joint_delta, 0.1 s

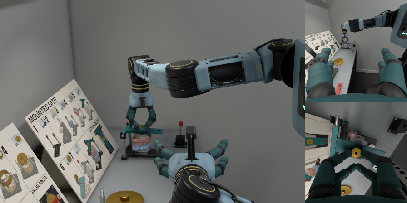R joints 81 10 93 76 -81 -86 102, 380 -616 110, 0 -1 -100, -99 16 0, 16, tips 19 -16 130, 19 16 131, -19 5 127, -19 -4 127. L joints 38 23 -22 86 -60 92 -156, 450 42 299, -34 -94 -7, -94 34 0, 112, tips 19 66 131, 19 -66 131, -19 -66 131, -19 66 131. Torso joints 749. Base. Camera 754 843 679, -26 -92 -30, -96 28 -3

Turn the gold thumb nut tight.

R500503505499503500507485t500535478i500450454m500464464r500536464 L501499500499500500500500
